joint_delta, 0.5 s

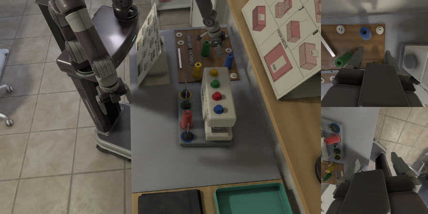R joints 33 -11 30 121 1 41 6, 276 -328 377, 0 0 -100, -64 -76 -1, 94. L joints 13 46 23 86 -7 3 7, 548 302 182, 36 9 -93, 23 -97 -1, 63. Torso joints 825. Base. Camera 696 -778 1226, -25 49 -83, 92 39 -5

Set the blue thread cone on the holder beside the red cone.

R501495507498499500500500 L546674424330537566463500 B500500500
